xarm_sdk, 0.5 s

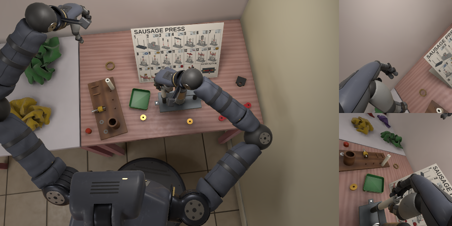R 503 -52 945, -2 3 -100, 41 91 2, 11, tips 15 32 124, 24 58 126, 6 58 125, -10 43 56, -22 42 51. L 599 239 1152, 0 0 -100, -100 0 0, 67, tips 15 -6 124, 24 -88 126, 7 -88 125, -10 -41 66, -21 -39 60. Base. Camera 150 -136 1869, 26 4 -96, 15 -99 0
right.set_servo_cartesian([503.3, -52.0, 944.7, 178.8, -1.7, 155.5])
right.set_gripper_position(97)
right.move_thumb(15.2, 32.0, 124.2)
right.move_index(23.7, 58.1, 125.6)
right.move_middle(5.5, 57.8, 125.2)
right.move_ring(-10.1, 43.4, 55.7)
right.move_little(-21.8, 41.8, 50.6)
left.set_servo_cartesian([598.9, 239.0, 1152.1, -179.9, -0.1, -90.0])
left.set_gripper_position(594)
left.move_thumb(15.2, -5.5, 124.3)
left.move_index(23.9, -87.6, 125.5)
left.move_middle(6.6, -87.6, 125.5)
left.move_ring(-10.2, -40.5, 65.9)
left.move_little(-21.1, -38.9, 59.7)
base.move(0.0, 0.0, 0.0)

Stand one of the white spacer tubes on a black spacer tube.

right.set_servo_cartesian([503.3, -51.9, 942.8, 178.9, -1.7, 155.5])
right.set_gripper_position(81)
right.move_thumb(15.2, 31.4, 124.2)
right.move_index(23.7, 58.2, 125.6)
right.move_middle(5.5, 57.9, 125.3)
right.move_ring(-10.2, 43.7, 55.5)
right.move_little(-21.1, 41.0, 51.2)
left.set_servo_cartesian([598.9, 239.2, 1152.0, -179.9, -0.1, -90.0])
left.move_thumb(15.7, -5.9, 124.3)
left.move_index(23.9, -87.2, 125.5)
left.move_ring(-10.2, -40.6, 66.0)
left.move_little(-20.8, -38.8, 59.6)
